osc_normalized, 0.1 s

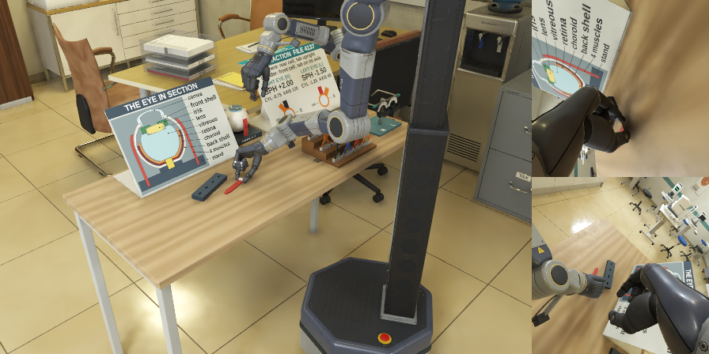R 423 -21 262, 0 0 -100, 43 90 0, 14, tips 15 26 125, 15 67 125, 6 44 74, -10 41 66, -21 39 60. L 456 105 14, 22 58 -78, -94 33 -1, 5, tips 14 -33 125, 15 -62 126, 6 -44 74, -10 -40 66, -21 -39 59. Base. Camera -5 1457 891, 23 -82 -52, -97 -25 -2

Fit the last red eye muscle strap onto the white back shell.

[0.000, 0.000, 0.000, 0.000, 0.000, 0.000, 0.69, 0.000, 0.000, 0.000, 0.000, 0.000, 0.000, 0.000, 0.000, 0.000, 0.000, 0.000, 0.000, 0.000, 0.000, 0.000, 0.000, 0.000, 0.000, 0.000, 0.000, 0.000, 1.00, 0.000, 0.000, 0.000, 0.000, 0.000, 0.000, 0.000, 0.000, 0.000, 0.000, 0.000, 0.000, 0.000, 0.000, 0.000, 0.000, 0.000, 0.000]
